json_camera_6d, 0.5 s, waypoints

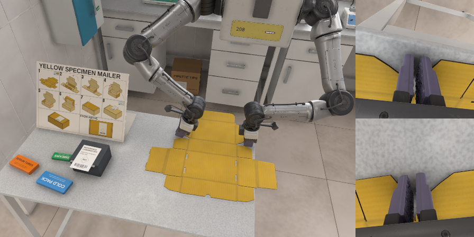R 11 65 1271, -38 64 67, 15 -68 72, 8. L 313 107 1244, 5 73 68, -16 67 -72, 8. Base. Camera 1758, 2 -73 -69
{"right": {"position": [0.011, 0.065, 1.271], "rotation": [-0.914, -0.373, -0.158, 0.151, -0.676, 0.721], "gripper": 0.008}, "left": {"position": [0.313, 0.107, 1.244], "rotation": [0.987, 0.070, -0.147, -0.155, 0.675, -0.722], "gripper": 0.008}, "base": [0.000, 0.000, 0.000]}

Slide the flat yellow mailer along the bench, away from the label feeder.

{"right": {"position": [0.114, 0.033, 1.308], "rotation": [-0.915, -0.385, -0.121, 0.189, -0.674, 0.714], "gripper": 0.009}, "left": {"position": [0.411, 0.081, 1.275], "rotation": [0.981, 0.094, -0.172, -0.190, 0.670, -0.718], "gripper": 0.009}, "base": [0.000, 0.000, 0.000]}
